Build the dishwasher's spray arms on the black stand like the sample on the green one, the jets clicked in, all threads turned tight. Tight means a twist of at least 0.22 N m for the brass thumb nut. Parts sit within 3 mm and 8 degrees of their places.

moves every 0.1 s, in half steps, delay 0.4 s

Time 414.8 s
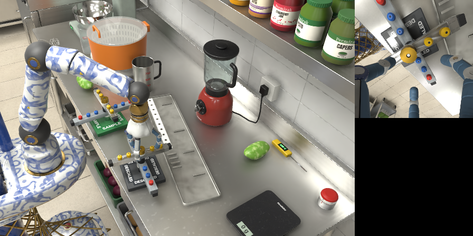C541 R472734474500600500577500436081t500456646i549532646m462522646e396650496

R509540462
R507526478499502499500i499499500
hold
R500502497
hold
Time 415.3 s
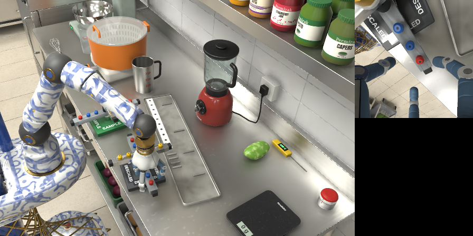C541 R477748453500600500575501434072t500456646i539523646m462522646e410656489

hold
R501516501500498500500
R503532500
R503534500
R500524500
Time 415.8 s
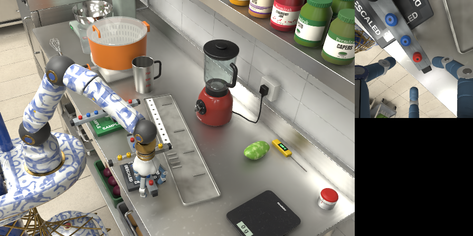C541 R477751450500600500574500433072t500456646i538522647m462522646e413658488

R494514500
R493506498
R492500497
R492498497
R492498497
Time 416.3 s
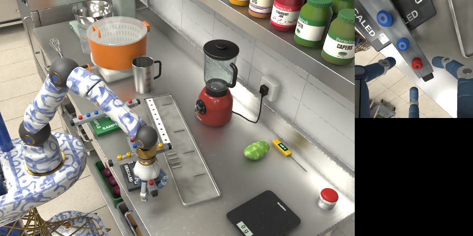C541 R478757451500600500575500433072t500456646i538522647m462522646e415659487

R492500497
Ri498499500
R496500498
Ri496498500
Ri495497500
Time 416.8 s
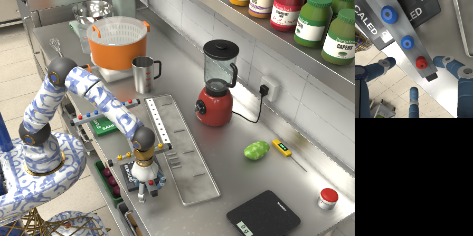C541 R476757450500600500575500434073t500456646i540523647m462522646e414658487

hold
R499498499i494497499
R496498498i494497499
Ri493497499
R496500498i493496499
hold
Ri492495499
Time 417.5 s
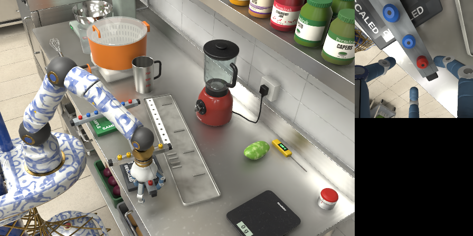C541 R475757450500600500575500434073t500456646i540523647m462522646e413658487

hold
Ri492495499
Ri492495499
hold
R507498502i492495499
R515498505
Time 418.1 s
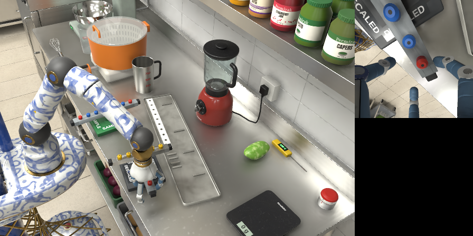C541 R475758450500600500575500433073t500456646i539523647m462522646e413658487

R514500506
R505500503
Ri499500499
Ri501501500
R500496500i502501500
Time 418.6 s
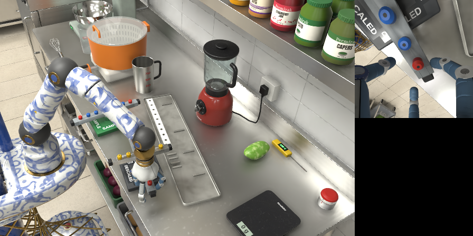C541 R477757450500600500575500433068t500456646i534519646m462522646e414659487

R500476500i503502500
R500454503i504502501
R493436519i504502501
R485428543
R475424568i502501500
R468430587
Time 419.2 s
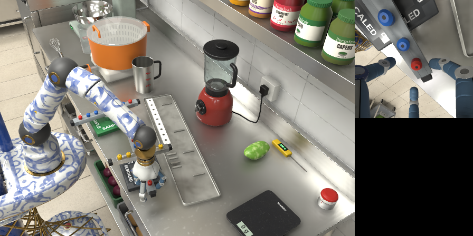C541 R477756450500600500575500433068t500456646i534520646m462522646e414658487

R463444600
R461460607
R461476613
R460490614
R458510612
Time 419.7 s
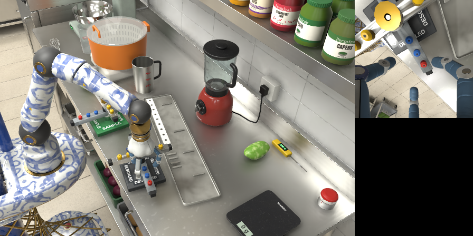C541 R473738463501600500575499434071t500456646i538522647m462522646e401652493

R461530607
R468550593503502500500
R473562578
R477560561
R480550550
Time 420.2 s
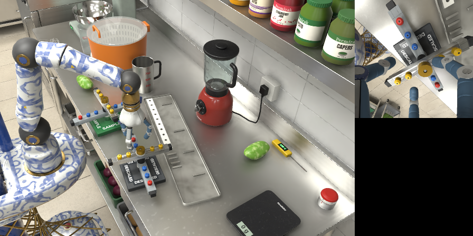C541 R463733492500600499575499434072t500456646i538522647m462522646e386647498

R487538536
R491526526
R495514512
R498504504
hold
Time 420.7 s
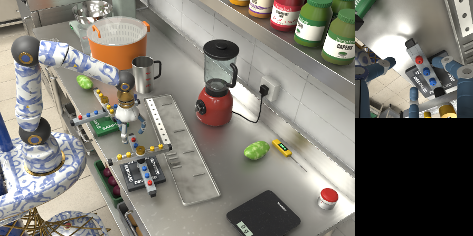C541 R456747511500600500574500433072t500456646i538522647m462522646e385647500

hold
R500516500
R500534500
R500536500
R499526499
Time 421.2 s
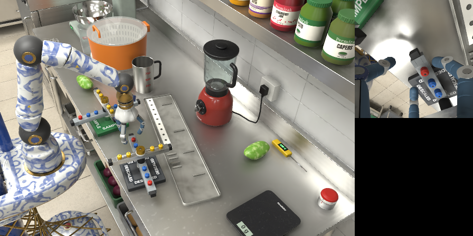C541 R455751515500600500574500433072t500456646i538522647m462522646e386648501

R495514497
R493506495
R492500497
R492498497
hold
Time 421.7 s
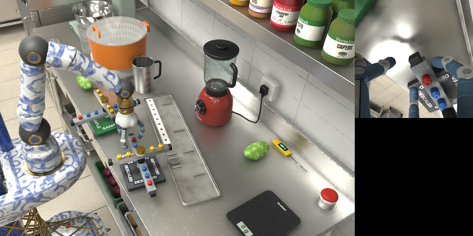C541 R455757515500600500574500433072t500456646i538522647m462522646e390648502

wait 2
R497500500
R496500498499498501500
Ri499499500
R499500499500500500500i498499500
hold
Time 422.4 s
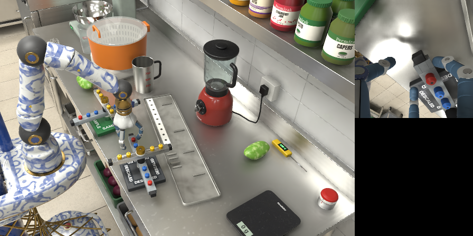C541 R453758514500600500574500433072t500456646i539522647m462522646e389648502

Ri497499500
hold
R499500501
Ri496498500
R497498500
